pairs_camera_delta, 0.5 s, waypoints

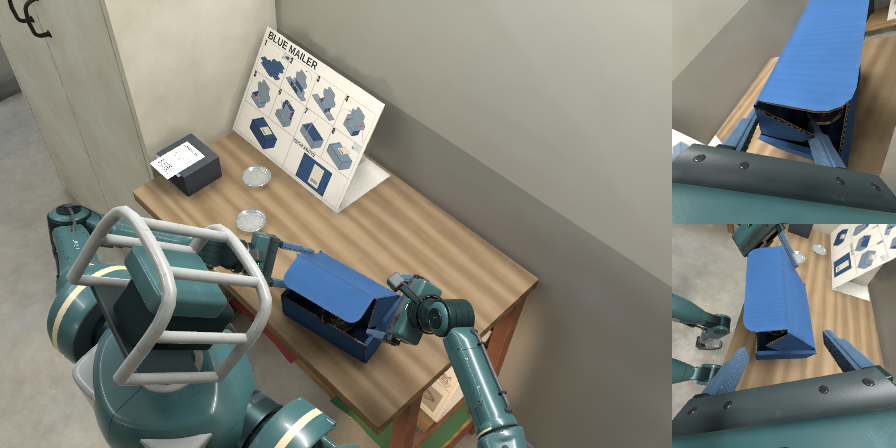R 96 158 1369, -46 1 89, 44 -86 24, 104. L -69 94 1515, 90 20 38, -24 97 8, 66. Base. Camera 1340, 0 -65 -76

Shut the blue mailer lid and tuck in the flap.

R: position x=-33 y=-30 z=+1 rotation rx=-18.6 ry=-10.6 rz=-3.9 | L: position x=+0 y=+0 z=+0 rotation rx=+0.1 ry=+0.2 rz=-0.2 grip=-6 | base forward=+0 left=+0 turn_left=+0.0
